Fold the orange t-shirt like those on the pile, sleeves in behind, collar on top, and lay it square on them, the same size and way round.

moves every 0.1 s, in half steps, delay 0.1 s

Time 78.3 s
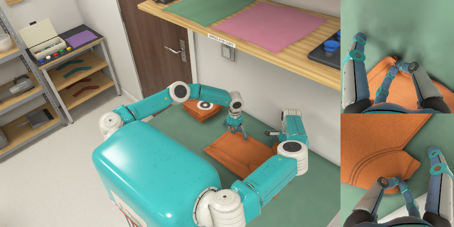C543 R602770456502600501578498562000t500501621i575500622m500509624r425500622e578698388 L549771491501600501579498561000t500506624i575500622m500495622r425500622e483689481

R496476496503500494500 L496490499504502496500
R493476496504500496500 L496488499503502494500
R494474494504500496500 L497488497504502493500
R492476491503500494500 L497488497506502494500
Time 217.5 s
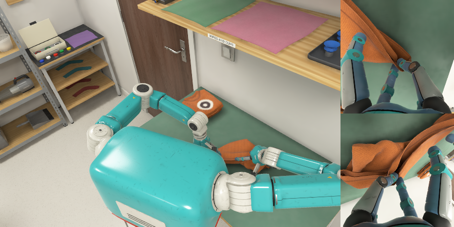C543 R560755441481572566480431570000t500493626i575500622m500505627r424500622e607685352 L506761451504600493487494401000t500509626i575500621m500496627r425500622e443696493

R507464517493492496500 L501458499493486505500
R507462519491492498500e496458523 L503458500495486506500
R506460521491492498500e494458524 L503458500495486506500
R506458527490490496500 L503456500493486505500
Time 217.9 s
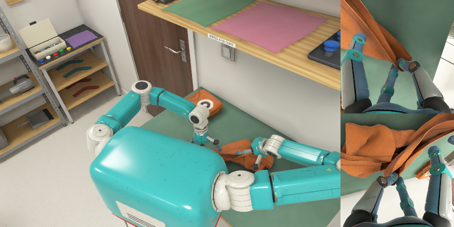C543 R561748445479577561475436572000t500493626i575500622m500505627r424500622e606676356 L506752451501599489497489401000t500509626i575500621m500496627r425500622e443692493

R506460527488488495500 L504456501492484503500
R506458532488486495500 L504456501492484501500
R506458535488486492500 L507454501491482498500
R505458539488486492500 L507454501491482498500
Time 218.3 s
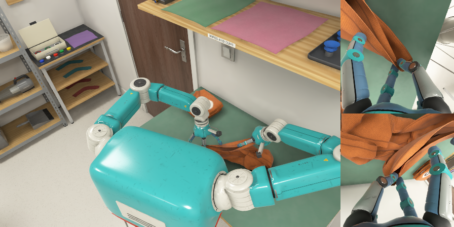C543 R563740452477582552466443575000t500493626i575500622m500505627r424500622e604670363 L507743451502599483508483402000t500509626i575500621m500496627r425500622e442688493

R505458542487484494500 L507454504490482499500
R506458545487484494500 L509456502490482499500
R504458546488484492500 L509456502491482498500
R501460544488486492500 L509456502493482499500
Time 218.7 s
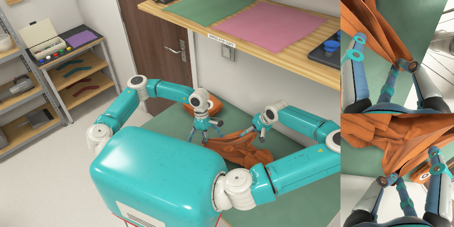C543 R564731461476588541454452575000t500493626i575500622m500505627r424500622e602668374 L509734452506597476522476405000t500509626i575500621m500496627r425500622e440685494

R500458543488486492500 L509456502493482499500
R501460538488486492500 L509456502491482498500
R498458536491486492500e476484551 L507458501491482498500
R498458533491488492500e475480547 L507456501494484498500
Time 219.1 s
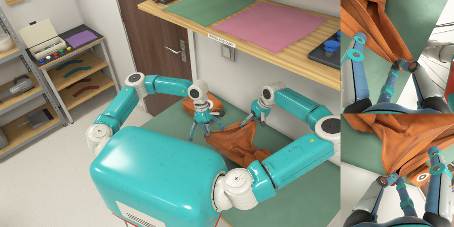C543 R564724469477592532445461574000t500493626i575500622m500505627r424500622e599666383 L511726453510596472532471410000t500509626i575500621m500496627r425500622e439683494

R498460530491490492500e473480543 L507458498494486498500
R496460526491490492500 L507458498496486496500
R494462524492492491500 L506462500496486496500
R496462523494492492500 L506462500496486499500
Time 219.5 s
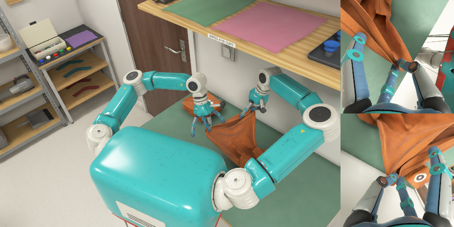C543 R564715476480595522436470571000t500493626i575500622m500504627r424500622e592661395 L513716453516594469542465416000t500509626i575500621m500496627r425500622e438678494

R496466520493492493500 L507464498496488499500
R497468519494492495500 L507466498497488497500
R495470517495494493500 L503470500497490497500e496482499
R495472514495494493500 L503472500497490497500e496482499
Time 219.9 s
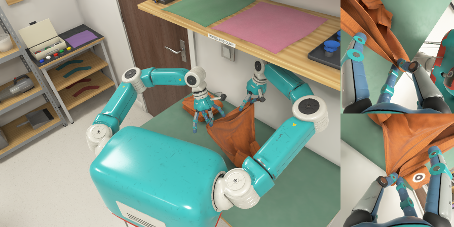C543 R563708481483597516431477568000t500493626i575500622m500504627r424500622e586659402 L515709453520593468549462422000t500509626i575500621m500496627r425500622e437675494

R497474513495494493500 L503474497497492497500
R496478510496496496500 L503476497496494499500
R496482507497496497500 L501482499497494500500
R497488503 L501488499
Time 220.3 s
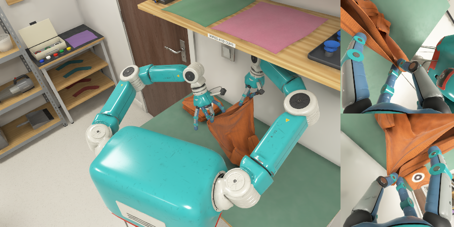C543 R563704483487598512428482566000t500493626i575500622m500504627r424500622e582658406 L515704453523591467553460426000t500509626i575500621m500496627r425500622e437672494

hold
hold
hold
hold
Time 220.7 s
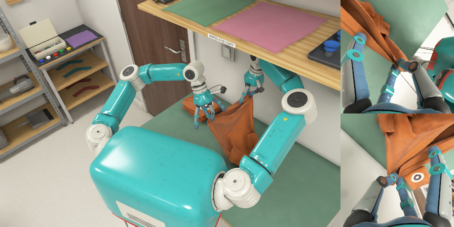C543 R562703484487598512427482566000t500493626i575500622m500504627r424500622e582658406 L516704453523592467554460426000t500509626i575500621m500496627r425500622e437672494

hold
hold
hold
L499498499
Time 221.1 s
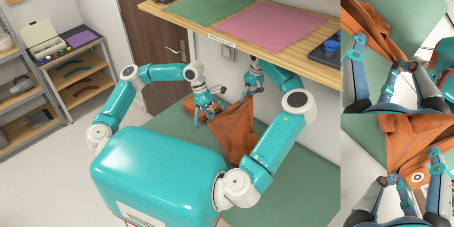C543 R562703484487598512427482566000t500493626i575500622m500504627r424500622e582658406 L516704453523592467554460426000t500509626i575500621m500496627r425500622e437672494

hold
R495500503 L495500503
R491502510501504501500 L489502509
R485506516504506504500 L485506516499502499500
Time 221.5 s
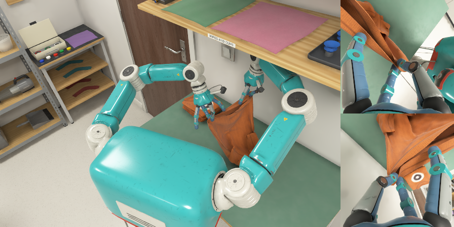C543 R562704484487598512427482566000t500493626i575500622m500504627r424500622e581658407 L515704454523592467554460426000t500509626i575500621m500496627r425500622e436673494

R484508521506506505500 L484510521
R483512522506506505500 L482512524499502499500
R477514525507508504500 L477514525499504499500
R475516528509510505500 L474518530499504499500
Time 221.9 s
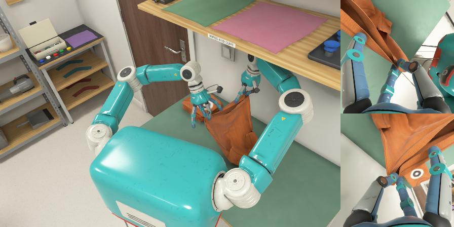C543 R558706489484597517431477569000t500493626i575500622m500504627r424500622e580661410 L512707459524591466552458426000t500509626i575500621m500496627r425500622e431676497

R476516530507510507500 L474520530499504499500
R475520531509510508500e490512515 L474522533
R472522534510512509500e490512515 L472524534499504499500
R471524533510512509500 L472528534497504497500
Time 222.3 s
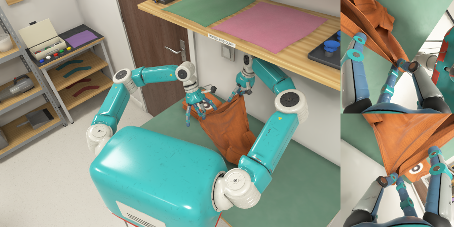C543 R553711497480595524438469572000t500493626i575500622m500505627r424500622e577663413 L506712466523590464550457425000t500509626i575500621m500496627r425500622e423681499

R472526534512512508500 L471530536497504497500
R471528536512512508500 L471532536499504499500
R471528536512514508500 L471534536499506499500
R471530533512514508500 L471538536497506497500
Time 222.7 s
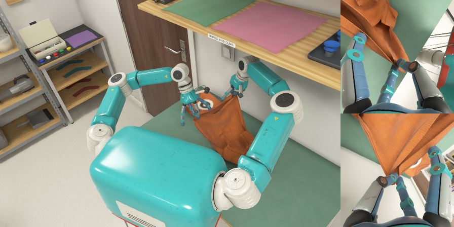C543 R547717505477591533447459575000t500493626i575500622m500505627r424500622e575668417 L500719474524589462547455424000t500509626i575500621m500496627r425500622e416687501

R472534531512514508500 L471542536497504497500
R472534531513514506500 L473544537497504497500
R472534531513514506500 L474546536497506497500
R472536529513512506500e485514514 L474548533497506497500
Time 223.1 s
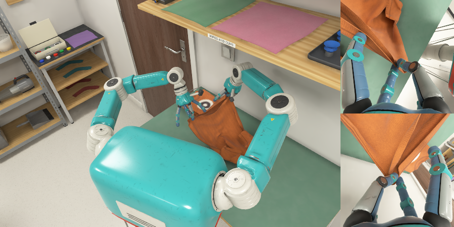C543 R542724512476587543457451576000t500493626i575500622m500505627r424500622e574672419 L495728481524588459543453423000t500509626i575500621m500496627r425500622e410692501

R475536528513514506500e483514517 L474550533496504499500
R475536526513514506500 L475552531496504499500
R476536524512512505500t500526482 L476552530499506499500
R477534523512512505500 L480550528499506499500
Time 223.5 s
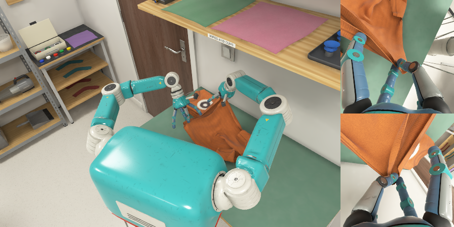C543 R535733519477581554468441574000t500493626i575500622m500505627r424500622e569677423 L489741489523586455539449423000t500509626i575500621m500496627r425500622e405700501

R479532521510512504500 L480548528497506497500
R480530517510510504500 L482548524496506499500
R481528515509508502500 L483546522496506499500
R484528515509508502500 L486544519497506497500
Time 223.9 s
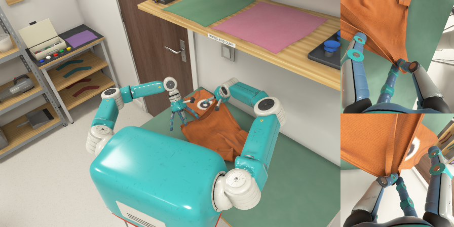C543 R531741524479576561475435572000t500493626i575500622m500505627r424500622e565681426 L485752495522585452535447423000t500509626i575500621m500496627r425500622e404706500

R484526512507508501500 L486542519497504497500
R485522511507506501500 L487540518497504497500
R488518508506506502500 L490536515497504500500
R489518506506506502500 L492530512497504500500
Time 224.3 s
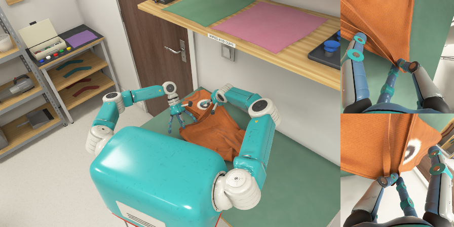C543 R528747527482573566480431570000t500493626i575500622m500505627r424500622e562684428 L482761500522583448531444423000t500509626i575500621m500496627r425500622e404711499

R490514505504504501500 L494524510499504499500
R493508502503502500500 L495516506
R497502500e490496505
Re494492500
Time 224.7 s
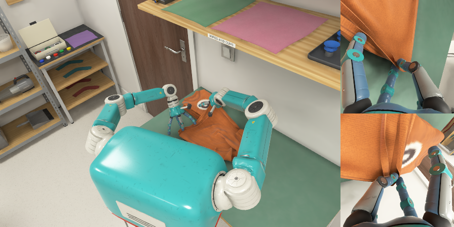C543 R526750528483571568482430569000t500493626i575500622m500505627r424500622e560685429 L481766502521582447529443423000t500509626i575500621m500496627r425500622e405713498

L499498499
hold
hold
hold
hold
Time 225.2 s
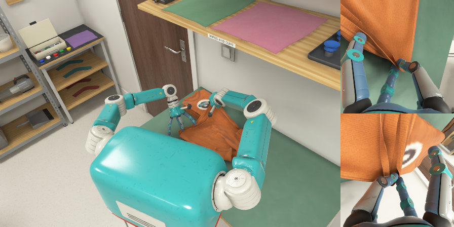C543 R526750528483571568482430569000t500493626i575500622m500505627r424500622e559684429 L481766502521582447530443423000t500509626i575500621m500496627r425500622e405713498

Rt500519486i504500498m500470479r496500498 Lt500480486i504500499m500528480r496500498
Rt500502494i512500494m500491492r488500494 Lt500497494i512500494m500506492r488500494
Rt500487497i515500491m500513496r485500491 Lt500512497i518500489m500483498r485500492
Rt500484498i513500492m500522497r487500492 Lt500515498i514500491m500479496r483500488
Rt500483500m500522495 Lt500517500i513500490m500476496
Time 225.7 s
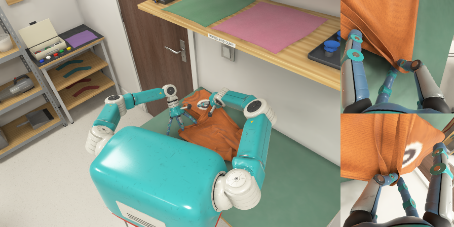C543 R526750528483571568482430569005t500488622i588500616m500506624r412500616e559684429 L481766502521582447530443423007t500513622i588500615m500493624r412500616e405713498

Rt500491501i505500496m500514499r495500496 Lt500508501m500486499
Rt500498501m500504500 Li504500497m500495500r494500495
Ri503500497r497500497 Lt500499500r497500497
Ri503500497r497500497 Lt500499500r497500497
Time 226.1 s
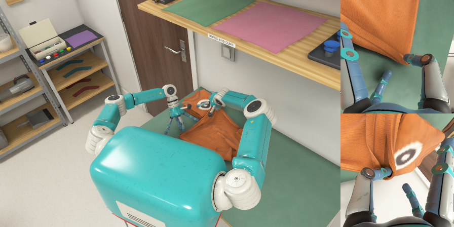C543 R526750528483571568482430569035t500476623i591500613m500524623r408500613e559684429 L481766502521582447530443423037t500525623i597500608m500475623r406500611e405713498

Rr497500497
Ri502500498r498500498
R499498499i503500498 L499498499
R500498500
R499498501r496500497
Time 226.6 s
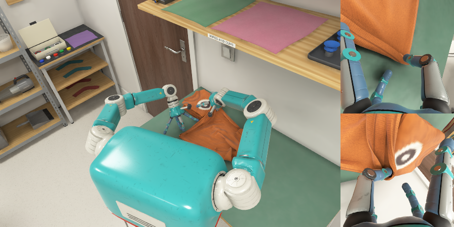C543 R526750528483571568482430569033t500477623i591500613m500523623r410500614e559684429 L481766502521582447530443423035t500524623i595500610m500476623r404500609e405713498

R499498501i503500497 L499498501
Ri503500497
R499498501i503500497r497500497 L497498500
Ri502500498r497500497 L496498502
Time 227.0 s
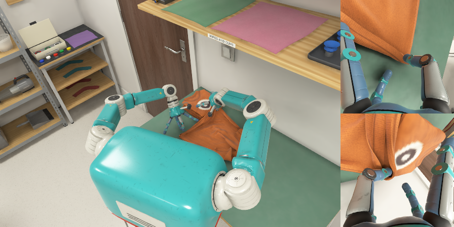C543 R526750529483571568482430569033t500477623i591500613m500523623r407500611e559685429 L481767502521582447530443423035t500524623i595500610m500476623r404500609e405713498

R497496503r497500497 L495498506
R496494504r498500498 L493498507
R495492506 L492496512
R495488506i504500497 L488496516
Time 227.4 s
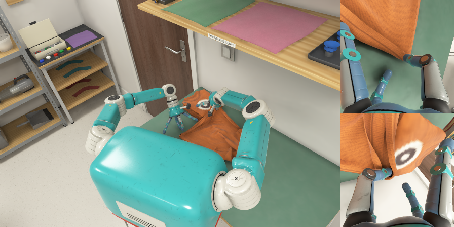C543 R526750530483571568482430569033t500477623i590500614m500523623r407500612e558686430 L480767504521582447530443423035t500524623i595500610m500476623r404500609e405713498

R496484504r498500498 L487496518
R500480503r496500496 L488498516
R500476500i503500497 L488492513503496503500
R500474497i503500497 L488484508506492502500
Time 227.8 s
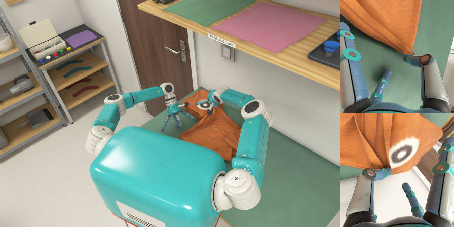C543 R526747531483571568482430569033t500477623i593500611m500523623r409500613e557685430 L477767507521582447530443423035t500524623i595500610m500476623r404500609e404712498

R497472495i503500497 L488476505507492504500
R498472493i502500498 L486474504507492504500
R498474493 L489474504507494504500
R500478494 L492476501506494502500
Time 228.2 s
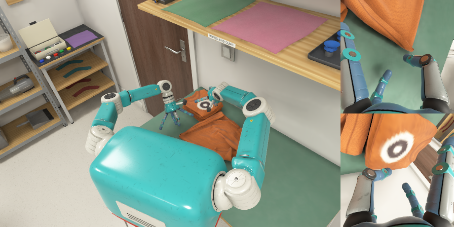C543 R525742530483571568482430569033t500477623i593500612m500523623r408500612e559681429 L474762509522585453536448423035t500524623i595500610m500476623r404500609e399708499

R498486496i502500498 L496482499
R500492497i504500496
hold
L499498499
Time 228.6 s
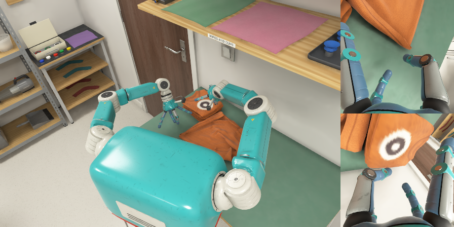C543 R525740530483571568482430569033t500477623i592500612m500523623r408500612e559680429 L474760509522587455538450422035t500524623i595500610m500476623r404500609e398707499

hold
R499494492 L498494496501498501500
R503492484500498500500 L497488495501494501500
R506488478500496500500 L497484492503492503500
R507486474497494500500 L496484489503490503500
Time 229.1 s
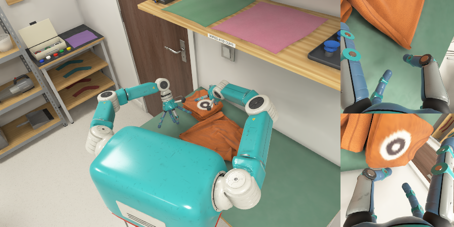C543 R526739528482571568482430569033t500477623i592500612m500523623r408500612e561679428 L473759509522587456540451423035t500524623i595500610m500476623r404500609e397707499

R507486471497492500500 L495480488506488502500e480480501
R508486467499492499500 L493478486506488502500
R509486463499492499500 L495478485506486505500
R512486460497492500500e531478477 L495478482506484505500
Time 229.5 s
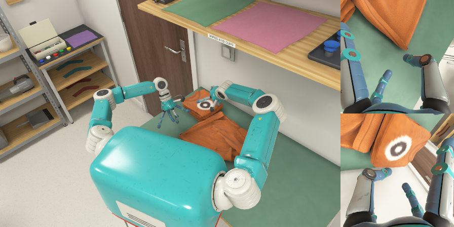C543 R528736522479572566478431568033t500477623i592500612m500523623r408500612e568674423 L473755507524589462548455425035t500524623i595500610m500476623r404500609e392702499

R510488458497490500500 L495476482506484505500
R510488455497490500500 L494476479507484504500
R508492454496490499500 L496478478507482504500
R510494453496488499500 L496480478506482505500
